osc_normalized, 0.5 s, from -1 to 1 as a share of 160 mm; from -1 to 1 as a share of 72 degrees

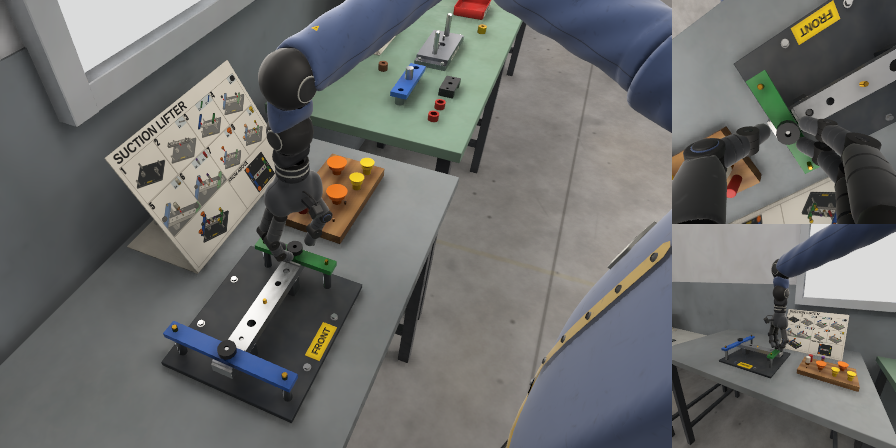R 668 -38 109, 0 2 -100, 34 94 1, 35, tips 0 -30 176, 15 29 178, -15 28 178. Base. Camera 180 466 856, 43 -56 -71, -79 -61 0

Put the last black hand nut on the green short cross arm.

[0.026, 0.004, 0.000, 0.004, -0.002, 0.703, 0.52, 0.000, 0.000, 0.000, 0.000, 0.000, 0.000, 0.000, 0.005, 0.007, 0.000, 0.000, 0.000]
